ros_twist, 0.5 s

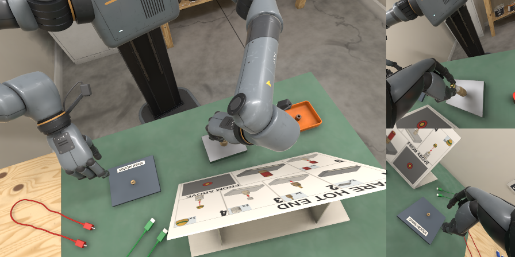R 482 -306 143, 5 -1 -100, 100 -9 5, 24, tips 17 18 123, 26 74 125, 6 44 75, -13 41 67. L 564 20 88, -6 -3 -100, 90 43 -6, 0, tips 16 -36 123, 25 -58 124, 6 -45 64, -14 -43 56. Base. Camera 782 -133 653, -45 14 -88, 50 86 -11

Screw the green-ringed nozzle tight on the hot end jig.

right_twist: {linear: {x: 0.000, y: 0.000, z: 0.000}, angular: {x: 0.00, y: 0.00, z: 0.00}}
right_gripper: {position: 0.024}
right_thumb: {thumb_x: 0.000, thumb_y: 0.000, thumb_z: 0.000}
right_index: {index_x: 0.000, index_y: 0.000, index_z: 0.000}
right_middle: {middle_x: 0.000, middle_y: 0.000, middle_z: 0.000}
right_ring: {ring_x: 0.000, ring_y: 0.000, ring_z: 0.000}
left_twist: {linear: {x: 0.001, y: 0.000, z: 0.000}, angular: {x: 0.00, y: 0.00, z: 0.00}}
left_gripper: {position: 0.000}
left_thumb: {thumb_x: -0.001, thumb_y: 0.015, thumb_z: 0.007}
left_index: {index_x: 0.002, index_y: -0.014, index_z: 0.005}
left_middle: {middle_x: 0.000, middle_y: 0.000, middle_z: 0.000}
left_ring: {ring_x: 0.000, ring_y: 0.000, ring_z: 0.000}
cmd_vel: {linear: {x: 0.000, y: 0.000}, angular: {z: 0.000}}
